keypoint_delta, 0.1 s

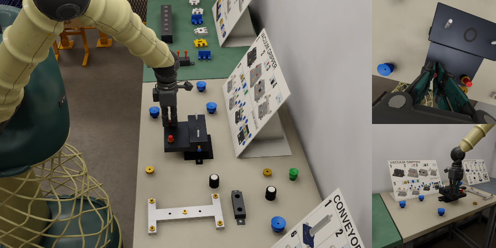R -84 917 1096, 0 100 0, 5 0 -100, 7. Camera 1017, -2 65 76, 100 3 0

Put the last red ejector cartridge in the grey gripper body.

R500500500499500518501500481
